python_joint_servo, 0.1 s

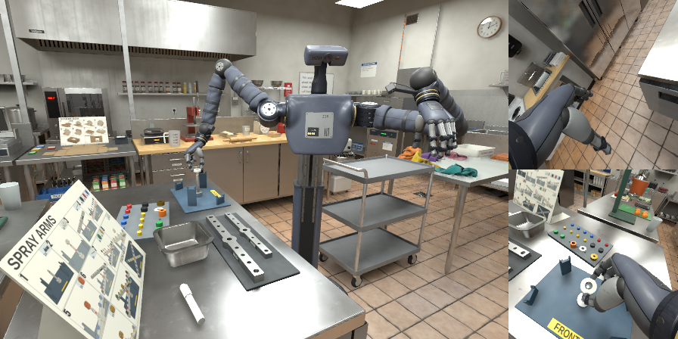R joints 27 139 -114 121 77 35 58, 118 -570 1053, 33 27 -90, 63 -78 0, 18, tips 16 23 124, 15 68 126, 6 45 64, -10 43 57, -22 41 52. L joints 80 49 -52 107 62 -98 47, 563 237 1246, 0 0 -100, -100 0 0, 96, tips 15 12 123, 21 -106 124, 4 -106 125, -13 -107 122, -28 -104 102. Torso joints 809. Base. Camera 1385 -203 1392, -96 -7 -26, -7 100 1
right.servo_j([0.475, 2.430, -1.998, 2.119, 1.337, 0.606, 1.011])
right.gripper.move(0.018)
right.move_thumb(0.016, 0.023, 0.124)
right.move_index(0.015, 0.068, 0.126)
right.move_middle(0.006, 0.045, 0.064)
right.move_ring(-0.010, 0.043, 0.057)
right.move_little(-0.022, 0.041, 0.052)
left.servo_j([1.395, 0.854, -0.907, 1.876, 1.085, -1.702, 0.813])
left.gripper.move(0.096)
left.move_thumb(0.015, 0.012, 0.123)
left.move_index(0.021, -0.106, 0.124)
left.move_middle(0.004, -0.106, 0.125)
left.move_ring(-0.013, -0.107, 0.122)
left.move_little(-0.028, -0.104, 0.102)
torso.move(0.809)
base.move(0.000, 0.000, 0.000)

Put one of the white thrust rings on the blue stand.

right.servo_j([0.502, 2.399, -2.020, 2.110, 1.373, 0.602, 0.960])
right.gripper.move(0.003)
right.move_thumb(0.016, 0.030, 0.123)
right.move_index(0.016, 0.061, 0.124)
right.move_ring(-0.010, 0.043, 0.056)
right.move_little(-0.022, 0.042, 0.051)
left.servo_j([1.394, 0.855, -0.907, 1.877, 1.085, -1.702, 0.814])
